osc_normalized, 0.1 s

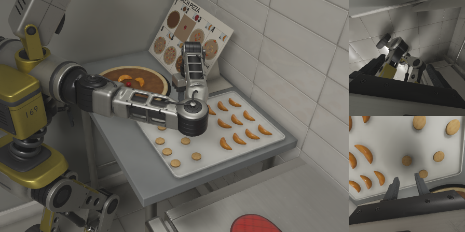R 366 -367 932, 0 1 -100, -82 57 0, 41. L 212 164 682, -6 -23 -97, 59 -79 16, 110. Base. Camera -603 -869 1722, 68 39 -62, 52 -85 4

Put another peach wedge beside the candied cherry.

[-0.056, -0.175, 0.000, -0.006, 0.000, -0.020, 0.26, 0.000, 0.000, 0.000, 0.000, 0.000, 0.000, -1.00, 0.000, 0.000, 0.000]
